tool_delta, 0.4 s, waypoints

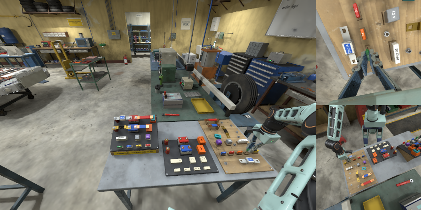R 598 630 381, 0 100 0, -7 0 100, 8. Base. Camera 691, 0 59 81, 100 0 0

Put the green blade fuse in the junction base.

R571485470500500500493 B499500500
